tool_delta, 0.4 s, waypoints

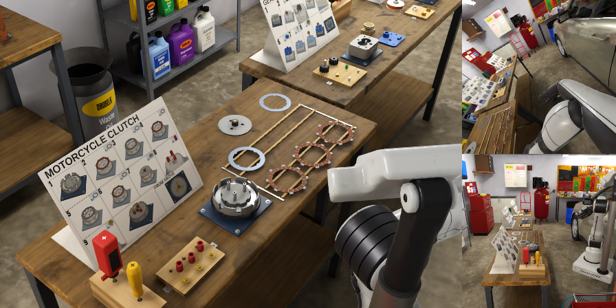R 543 786 930, -57 53 63, 82 26 51, 136, tips 21 -16 175, 30 148 177, 6 149 178, -18 150 173, -40 147 146. Base. Camera 1108, 0 65 76, 100 0 0

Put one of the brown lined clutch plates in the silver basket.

R500501500500500500500 B521442556
